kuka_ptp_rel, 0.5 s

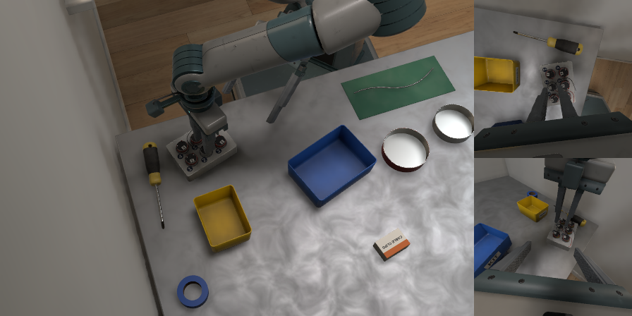R joints 97 -4 -114 117 -131 98 134, 563 73 892, 74 -11 -67, -14 -99 1, 112. L joints 104 9 -122 75 -67 66 33, 687 33 877, -1 0 -100, -41 -91 0, 27. Torso joints 660. Camera 1130 403 1913, -38 -25 -89, -51 86 -2

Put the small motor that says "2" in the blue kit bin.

R: PTP_REL {A1 -4.71, A2 -2.14, A3 -2.90, A4 -10.56, A5 0.63, A6 2.57, A7 4.71}
L: PTP_REL {A1 -0.11, A2 -0.03, A3 -0.05, A4 -0.02, A5 -0.09, A6 -0.10, A7 0.04}
